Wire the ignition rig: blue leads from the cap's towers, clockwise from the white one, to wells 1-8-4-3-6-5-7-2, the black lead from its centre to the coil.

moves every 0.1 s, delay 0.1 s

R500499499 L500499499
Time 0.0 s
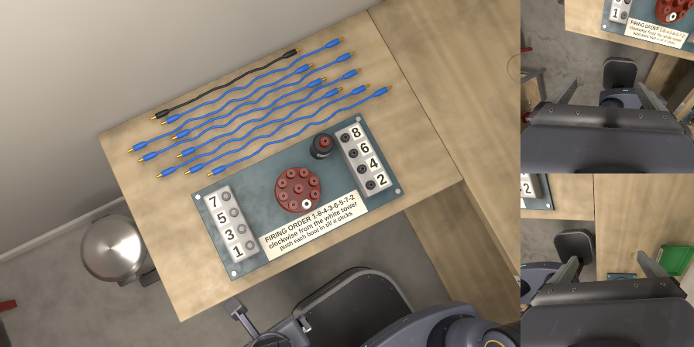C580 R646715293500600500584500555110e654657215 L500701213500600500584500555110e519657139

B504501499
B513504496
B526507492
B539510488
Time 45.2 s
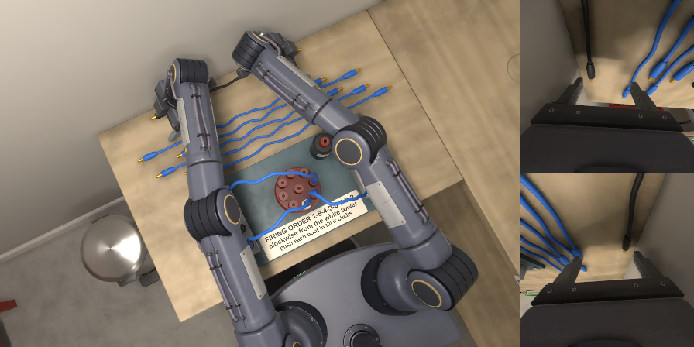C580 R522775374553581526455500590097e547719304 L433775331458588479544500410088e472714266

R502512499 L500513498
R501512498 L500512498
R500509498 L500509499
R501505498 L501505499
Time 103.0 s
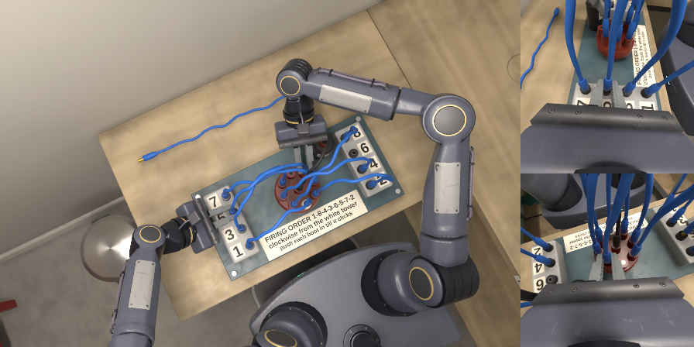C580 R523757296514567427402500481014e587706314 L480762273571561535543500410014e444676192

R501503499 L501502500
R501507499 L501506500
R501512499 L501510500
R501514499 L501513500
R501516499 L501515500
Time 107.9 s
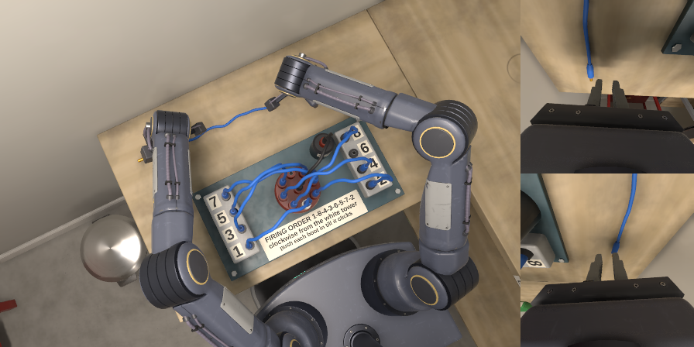C580 R531767353532592524439500580019e578687302 L430768304464592484540500408019e461682240

R508503515508512488500 L486501511494500514500
R508506515507512488500 L487503511494500513500
R507510512506510490500 L489508509496500511500
R505514507504506494500 L493513506497500507500
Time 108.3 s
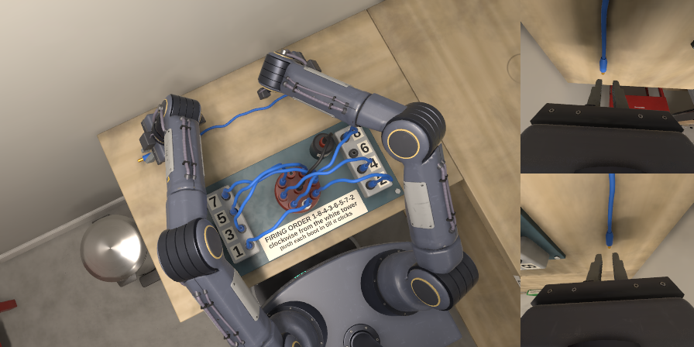C580 R534770360553581526456500590019e564695303 L423770309446581476540500408019e467690252

R503513503502503497500 L497512503499500504500
R502507501 L499506500
L500501499500500501500
R501499499500500500500
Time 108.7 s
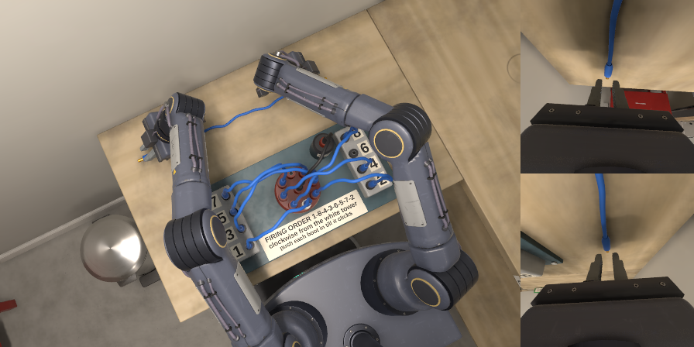C580 R535774361555579526458500591019e562698304 L422773310444579476540500408019e468693254

hold
L500499499
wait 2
R500503499 L499504499
R499508499500500499500 L498509499
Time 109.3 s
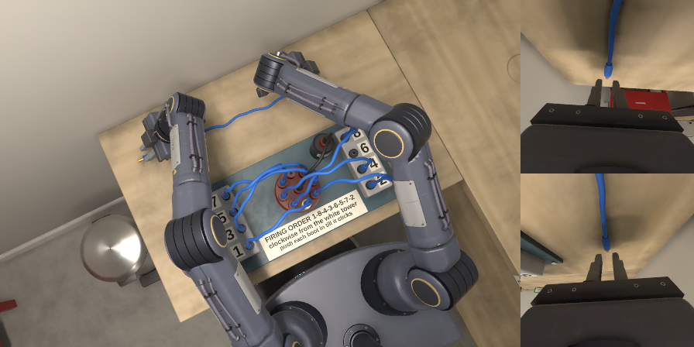C580 R535774361556579526458500591019e562699304 L422774310443579475540500408019e468694255

R499512499 L499513499
R500513499 L500513499
R501512499 L501511499
R501509499 L501509499
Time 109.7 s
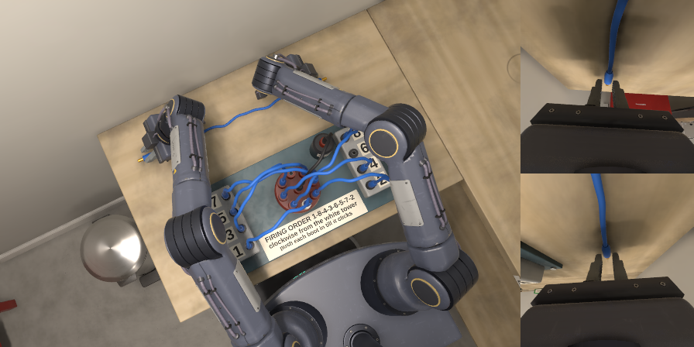C580 R534779361556579526458500591019e561701305 L421779310443579475540500408019e467696256

hold
R501501499
R500500499500500500481 L501499499500500499481
hold
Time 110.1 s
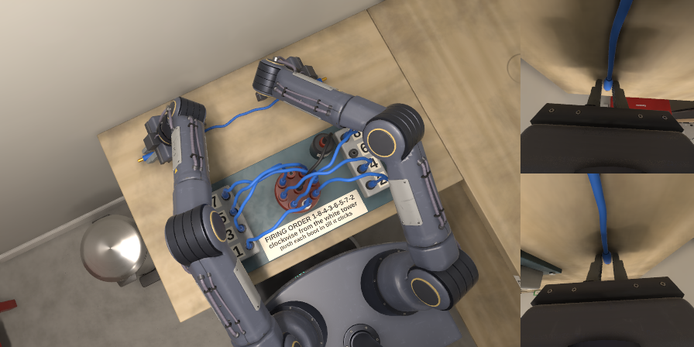C580 R534781361556579526458500591019e560702305 L421781310443579475540500408019e467697257

hold
L500500499
hold
hold
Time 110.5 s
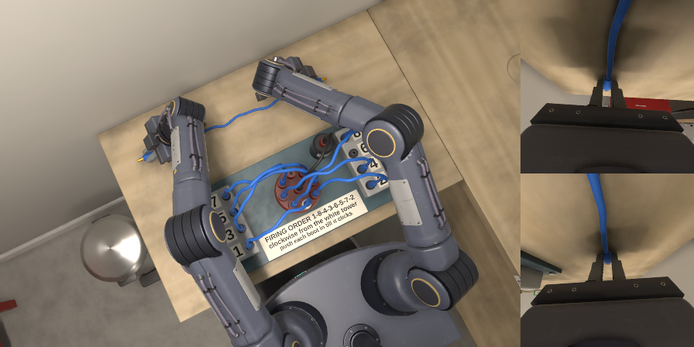C580 R534781361556578526458500591014e560703305 L421781310444579475540500408014e467697256

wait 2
R502490498498501504500 L501491499502500496500
R504480496497501508500 L503482499504501492500
R511469493495503512500 L508477499506502488500
R518467488494504514500e541472498 L515479498506503485500
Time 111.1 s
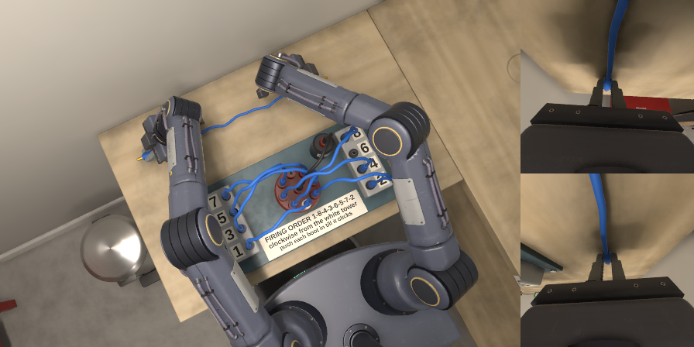C580 R535777361552582523459500591014e564699305 L422778310448583478540500408014e465694254

R525470485494506515500e548472496 L522484499507505483500
R527476483495507514500 L527490499507506483500
R525482483495507514500 L531493498506507484500
R521487484495507515500 L532494497505507484500
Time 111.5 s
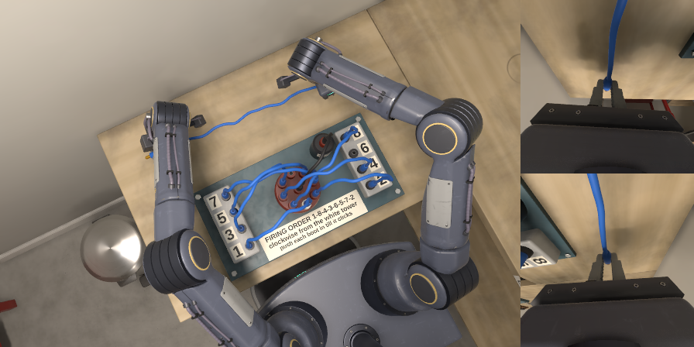C580 R544765355535593513466500594014e583686302 L430771310468594489533500406014e460686244

R518491486495506515500 L533494496505507483500
R514493488496505515500 L534493496504508483500
R510495488496504515500 L533493496504508483500
R509496488496503516500 L535492497503508482500
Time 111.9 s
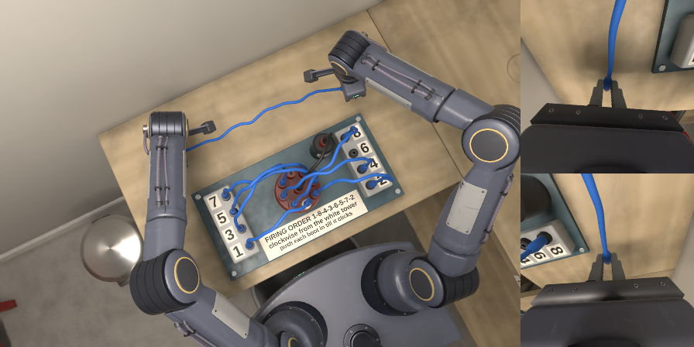C580 R552761349515599504475500597014e599679297 L444769309490599498523500403014e457683237

R508497488496502516500 L535492497503508483500
R508498488496501516500 L535493497502509484500
R509499485496500516500 L536493497501510484500
R508499484496499516500 L536494498501510484500
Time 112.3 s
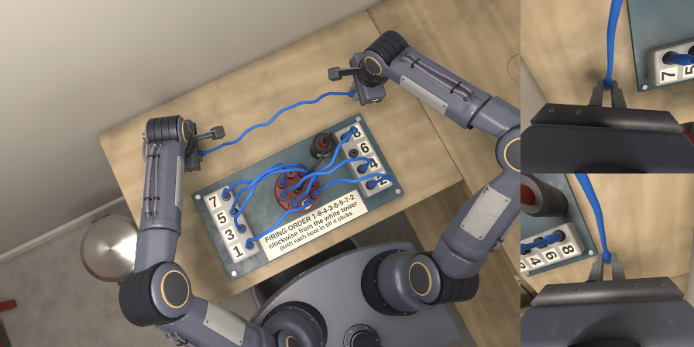C580 R555760345492600498478500598014e612676291 L459766308515599502510500401014e453682232

R509499482496498516500 L538495498501511484500
R509499480496497515500 L538495499500512485500
R510499477496497515500 L540495499499513486500
R509498476496496515500 L539495499498513486500
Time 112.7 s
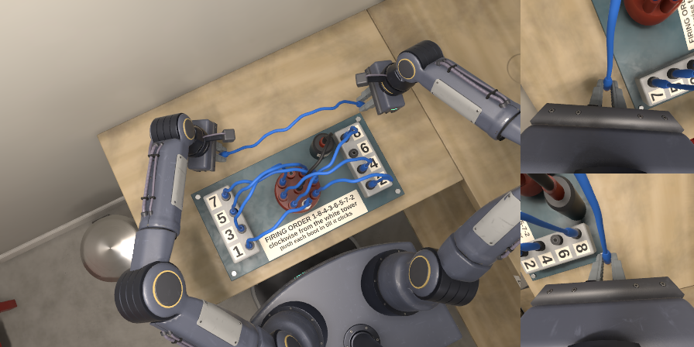C580 R559760336467594492475500597014e625674283 L477763308540592497492500400014e450687235

R507497475496495514500 L538495498498513487500
R506497474495494514500e521504489 L538493496497513487500
R503495474495494514500 L537490494497513487500
R500493473495494514500 L537488492496514487500
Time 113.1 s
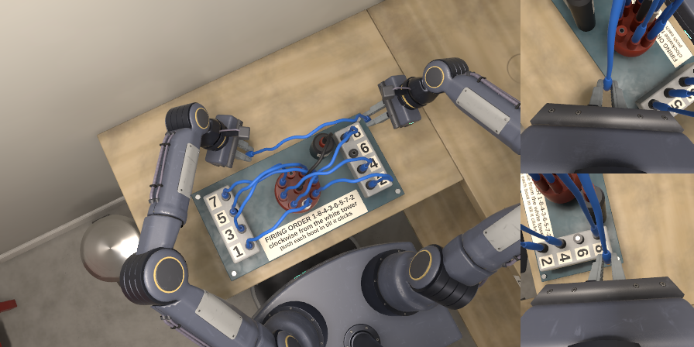C580 R562759327451586484469500595014e631675278 L491761307553584486475500403014e450692240

R495490474495494513500 L534485488495514488500
R491489474495494513500 L533481484495514488500
R486491474494495513500 L530480480495513489500
R482495476494495512500 L526484478494511490500
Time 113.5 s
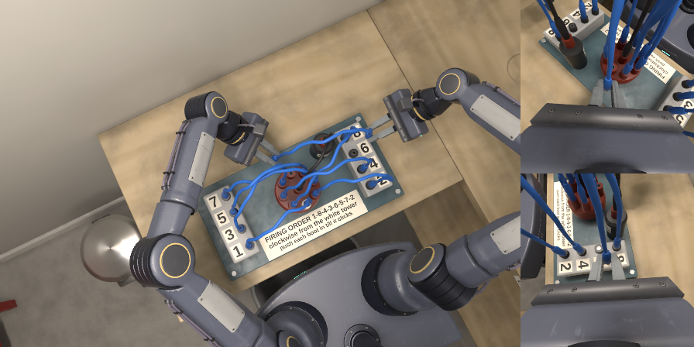C580 R560755315435571472460500592014e638677275 L508754302563570467453501412014e453697246

R485505483496496508500 L518497483495508492500
R490513490498498505500 L510508489497505495500
R495510495 L503508494
R499503497 L501502497
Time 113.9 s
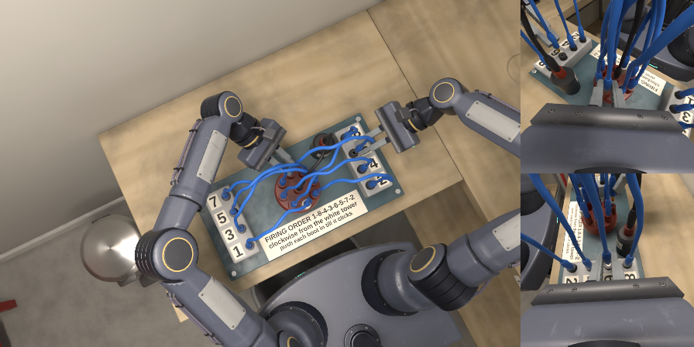C580 R554758309429562466456500590014e640682279 L515754296566561456444500417014e453700248

hold
hold
hold
hold
hold
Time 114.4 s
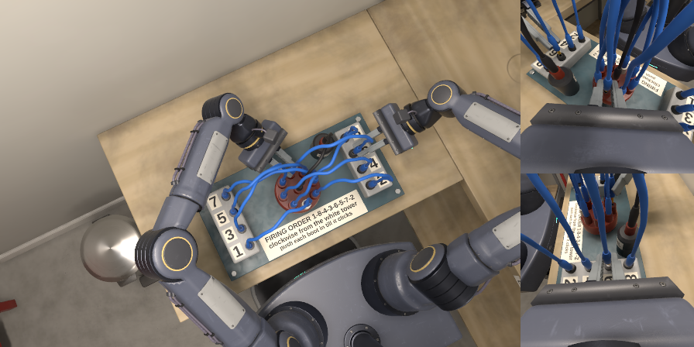C580 R554759309429562466456500590014e640681279 L515754296566562456445500417014e453700248

R500500500 L500501499499501499500
R499502500500499500500 L499503500
R499504500 L499505500
R500505499 L500505499
R500505498 L500506498
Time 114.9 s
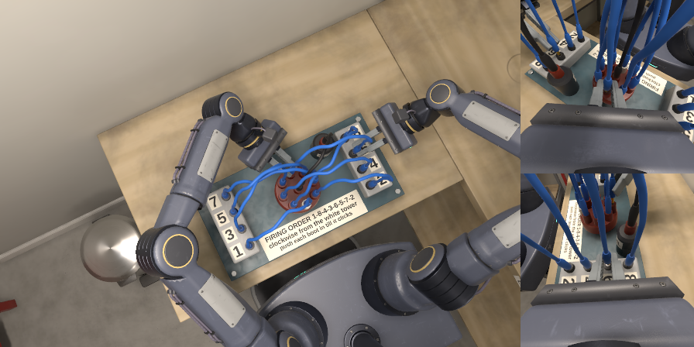C580 R554760310430562465455500590014e640683280 L515756296566561455444500417014e453701249

R500505498 L500505498
L499503499
R500501499500500500500 L499502499
hold
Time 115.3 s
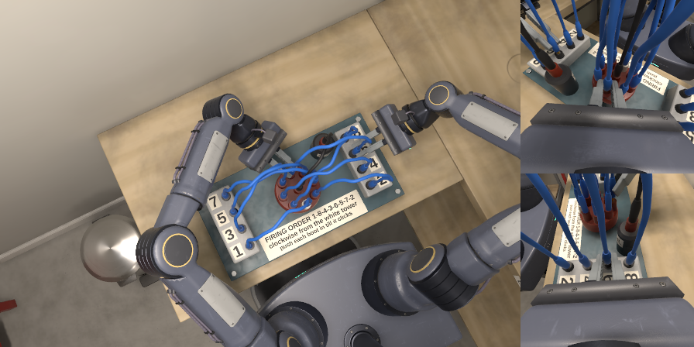C580 R554761309429561465455500590014e641684281 L515757296566560455444500417014e453702250

hold
R500506499 L500506499
R500510499 L499511499
R500513499 L499513499
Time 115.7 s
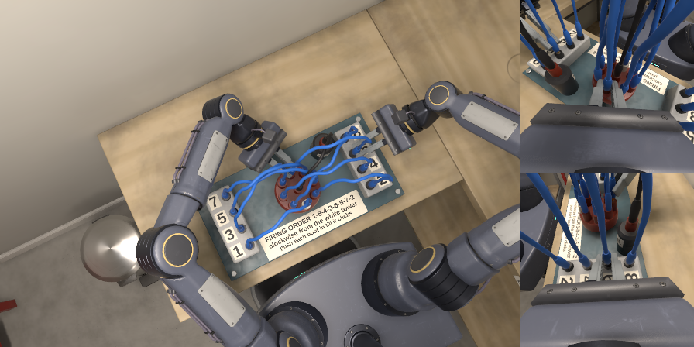C580 R554763309429561465455500590014e641685282 L515758296566560455444500417014e453703250

R499514499 L499515499
R499512499 L499512499
R500510499
R500507499 L500507499
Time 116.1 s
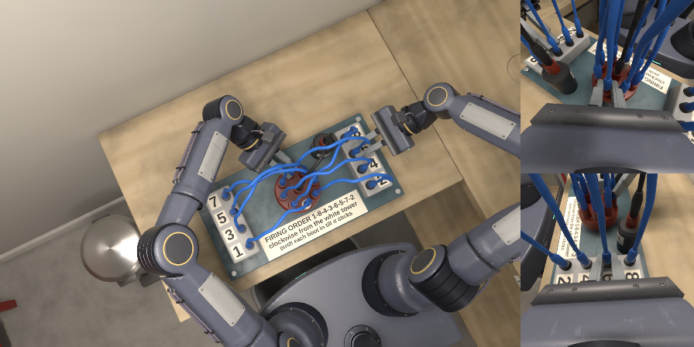C580 R554764309429560464455500589014e642686283 L515760296567560455444501417014e453704251

R500503499 L500503499
R499500499 L500500499
R499498499 L499498499
R500497499
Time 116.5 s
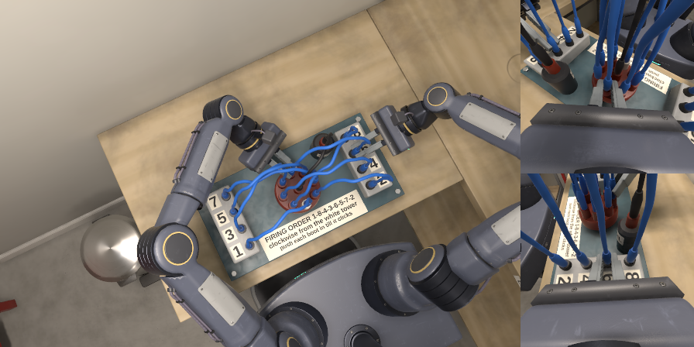C580 R554764309429561464455500589014e641686282 L515760296566560455444500417014e453704250

hold
hold
R500497499500500500510 L499498499500499500510
R500497499500500500505 L499498499500500500505
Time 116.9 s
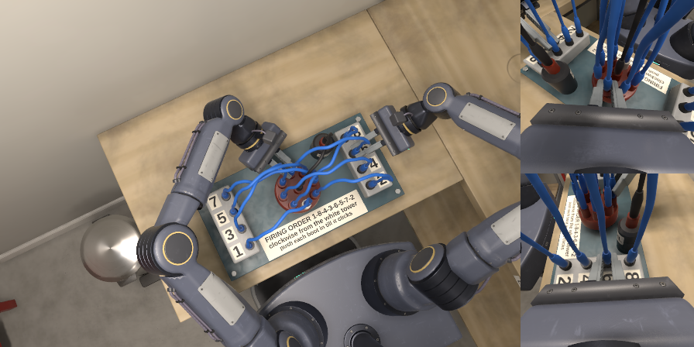C580 R554764309430562465455500590014e641685282 L515760296566560455444500417014e453703250

hold
hold
hold
hold
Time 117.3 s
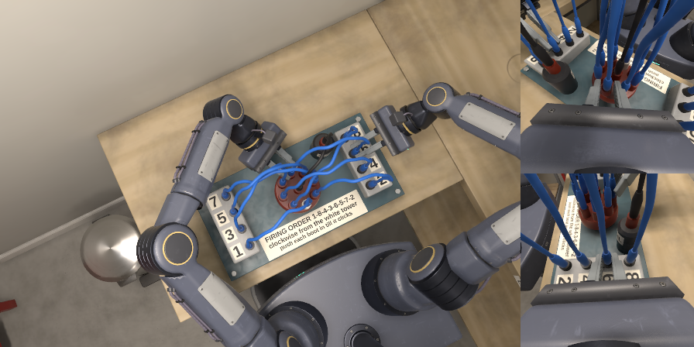C580 R554764309430562465455500589023e641685282 L515759296566560455444500417020e453703250

hold
hold
R504497501 L496496501
R511491504 L489489506501500501500
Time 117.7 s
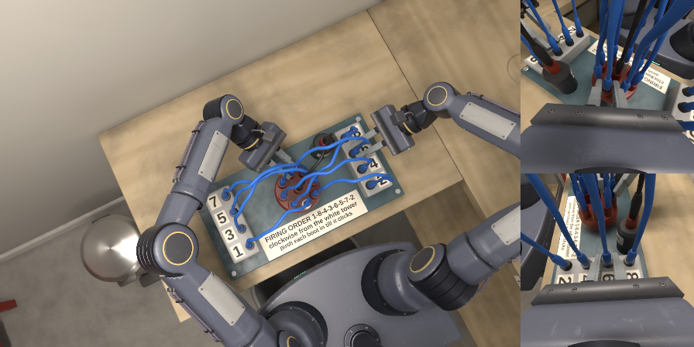C580 R554763310430562465455500590019e641685282 L515759296566560455444500417019e453703250

R520486509 L481481512503500503500
R528484513 L474474516505500507500
R533484515500500500521 L470470519506500510521
R533485514 L469470519507500511500
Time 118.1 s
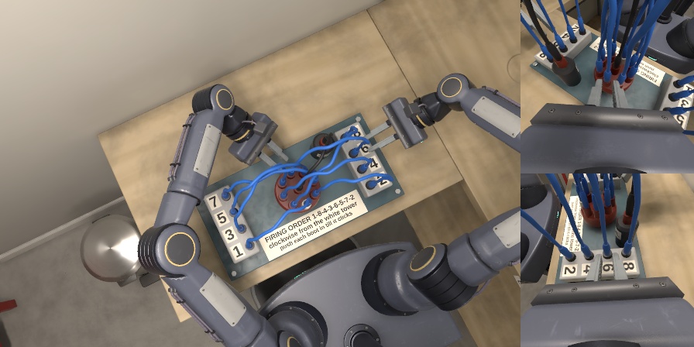C580 R564758315430562465456500590019e643682277 L505750302561567458444500417019e456699250

R528488512 L473474517507500510500
R521490509 L480480512506500507500
R512494505 L488488507503500504500
R505497502 L494494502501500502500
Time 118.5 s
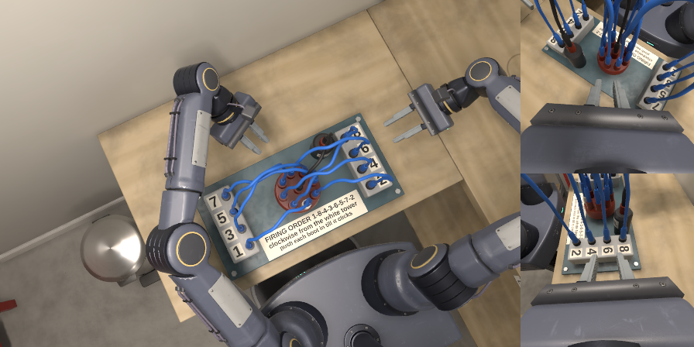C580 R575753320429562465456500590040e644682275 L495741309552578465444500417036e460696251

hold
hold
hold
hold
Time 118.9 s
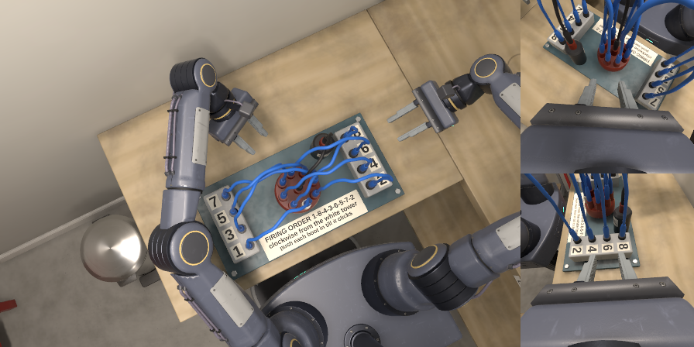C580 R576753320430562465456500590040e644682275 L495740309552578465444500417040e460696251

hold
hold
hold
L499500498
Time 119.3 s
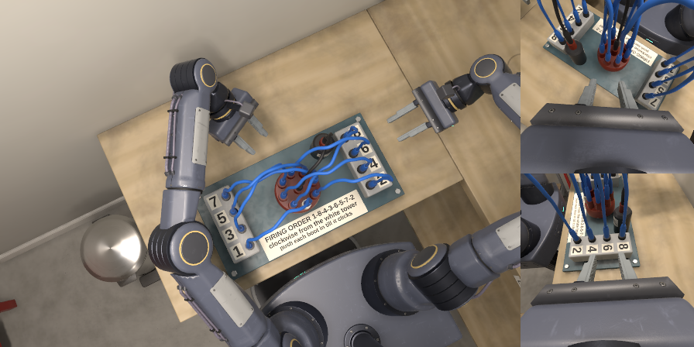C580 R576753320430562465456500590040e644682275 L495740309552578465444500417040e460696251

hold
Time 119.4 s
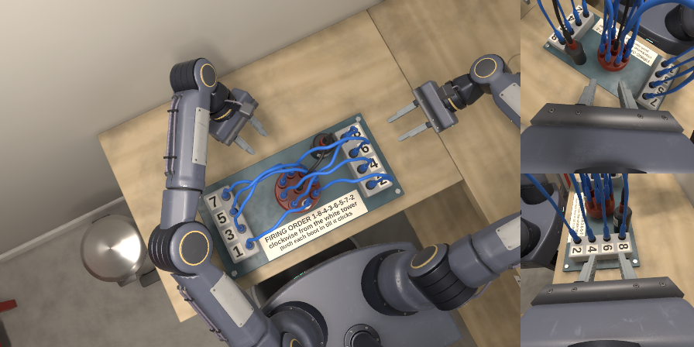C580 R576753320430562465456500590040e644682275 L495740309552578465444500417040e460696251

hold
hold
hold
hold
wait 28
done
